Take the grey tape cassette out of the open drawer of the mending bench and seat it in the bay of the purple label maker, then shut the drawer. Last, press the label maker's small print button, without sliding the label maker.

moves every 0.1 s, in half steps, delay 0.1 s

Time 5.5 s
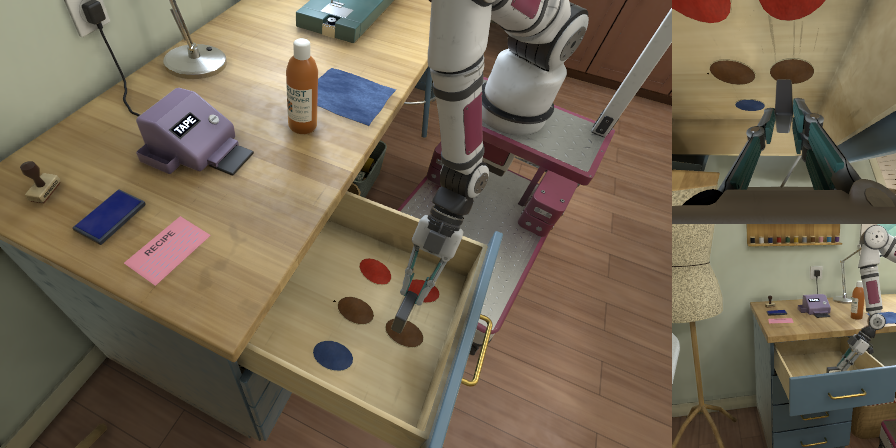C551 R549682356471581449587500451022e545551398

R483384508504528501500
R479386509505530503500
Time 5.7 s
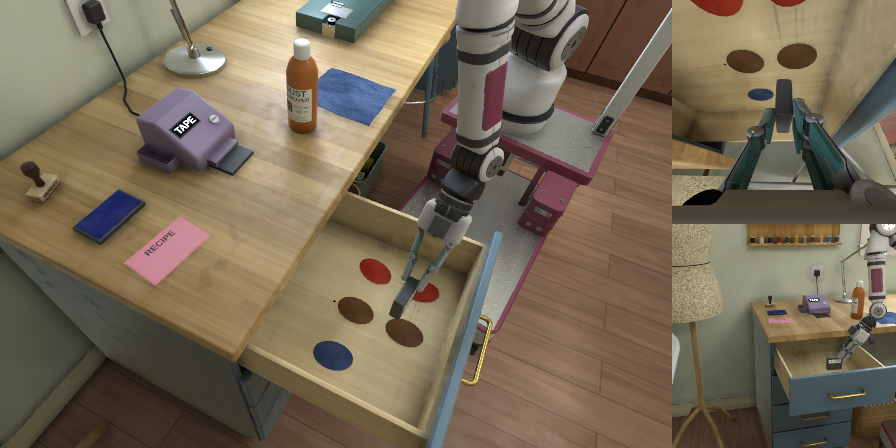C551 R547667357465582455580502441022e558531405

R476388512505530503500
R467390516505530503500
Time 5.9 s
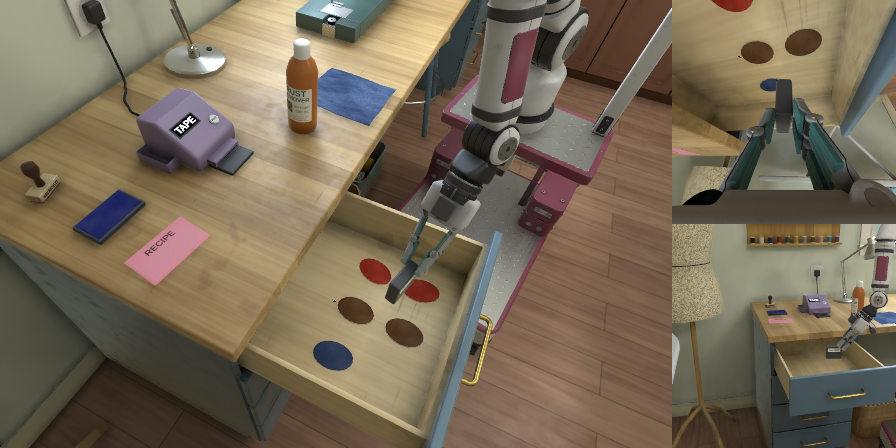C551 R545658358460582460575504434022e565526407

R457396518504528501500
R453414519504526501500
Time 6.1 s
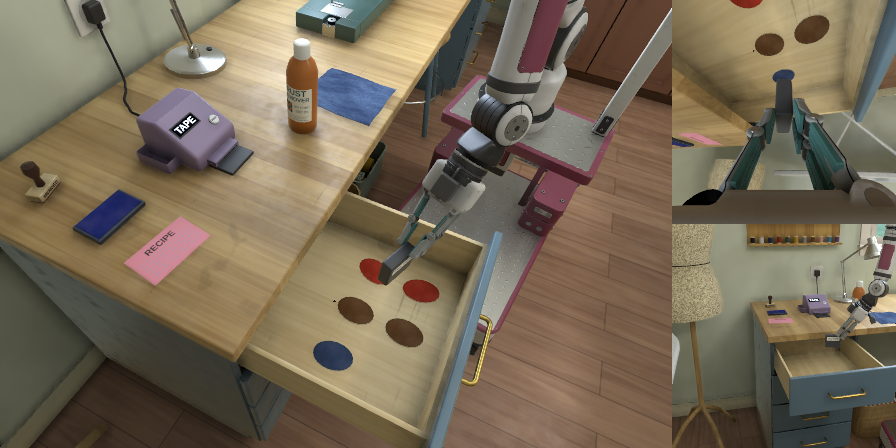C551 R540644360455583467565506425022e582513414

R451434517502522502500
R451442517502520502500e536484516
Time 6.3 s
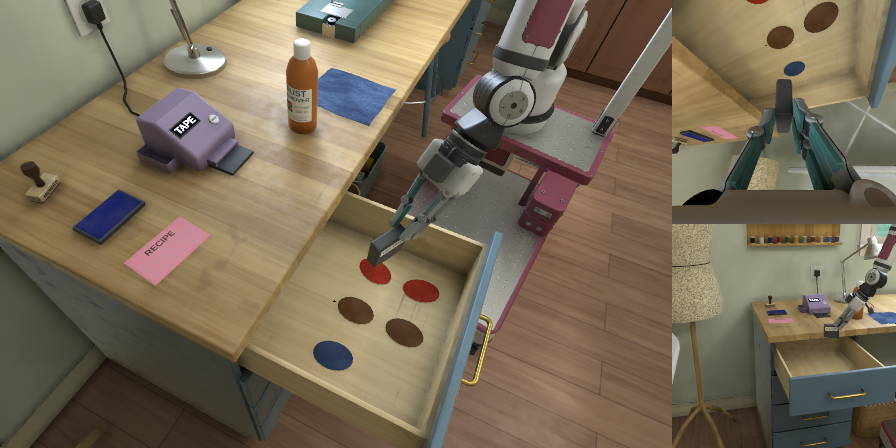C551 R534637362452583472559506419022e589510417

R438444524503522503500e513488522
R425446529503524503500e490492529
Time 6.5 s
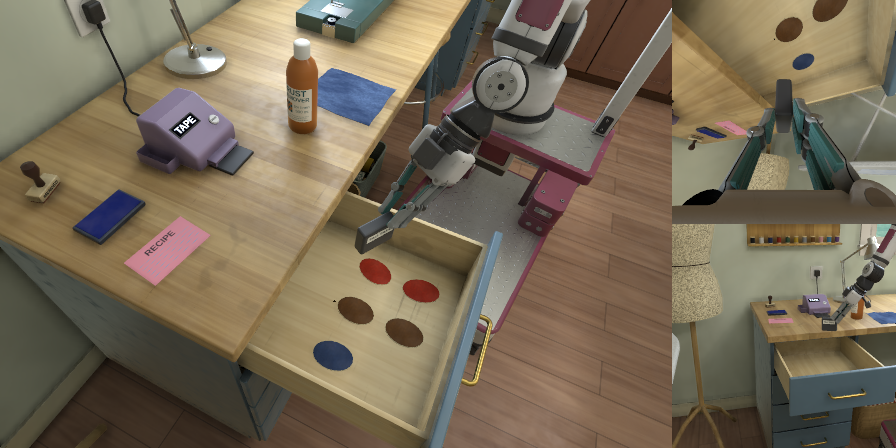C551 R528631364449583477552508415022e591508419

R412454536504526501500
R404460540504528501500
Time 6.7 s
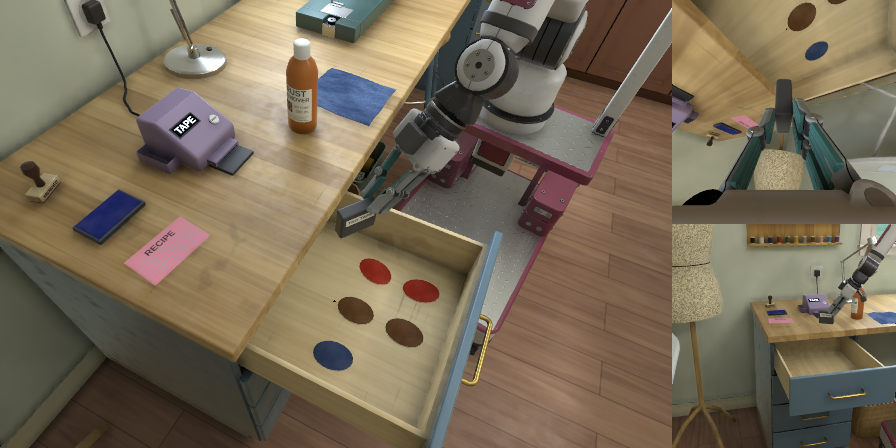C551 R518626368447583483544509410022e588508422

R401468543504530501500
R397478543505530503500
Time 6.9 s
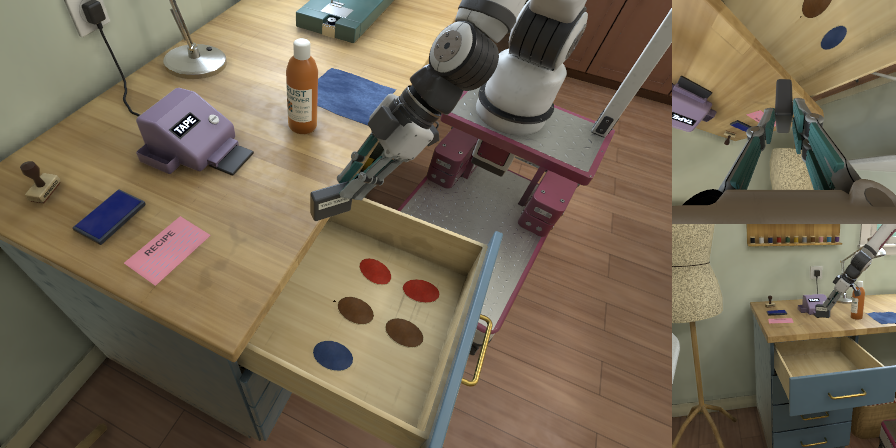C551 R507623373446583491533511406022e584509423

R397486541505528503500
R395492542505528503500
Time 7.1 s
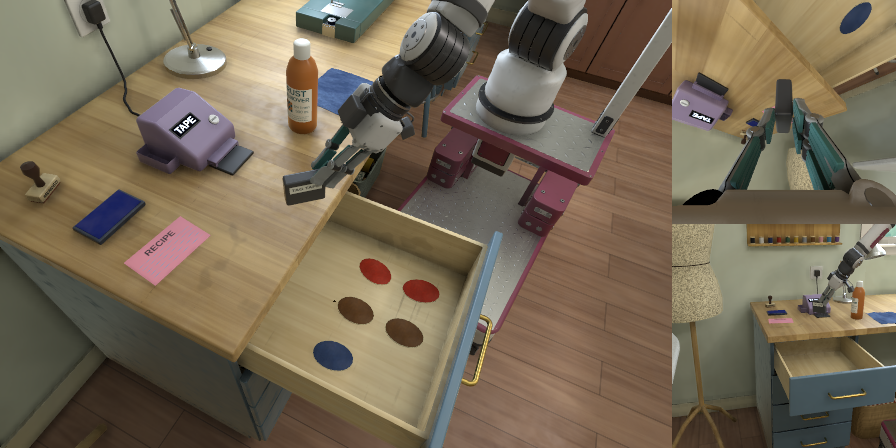C551 R499622376445583496525513404022e581510423

R397494543505528503500
R397496543505528503500
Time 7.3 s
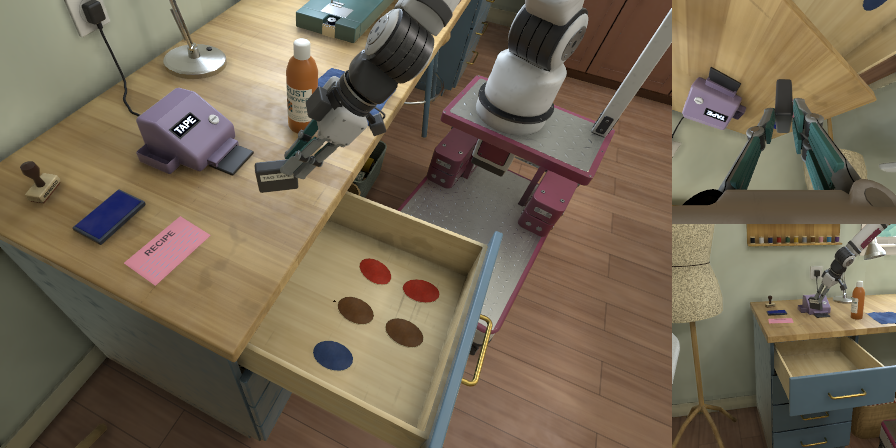C551 R484622382444583506512515402022e571515421

R397496541505528503500e442538480
R397496541505528503500e442544478
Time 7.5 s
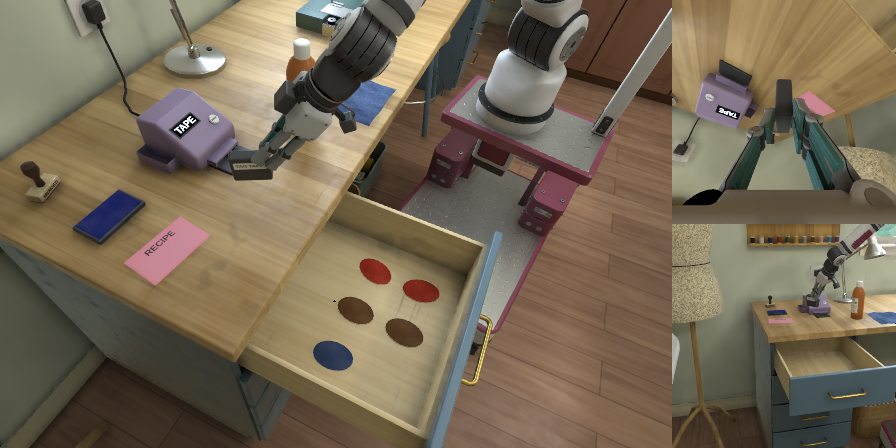C551 R475622385445583512504517401022e568517420

R397494541505528503500
R398496541505528503500
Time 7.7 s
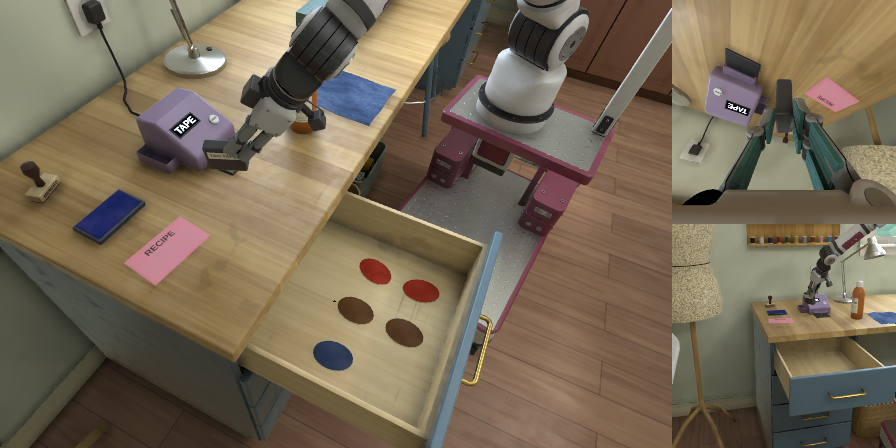C551 R463622390446582520492518402022e561522418

R398496541505528503500
R398496541505528503500
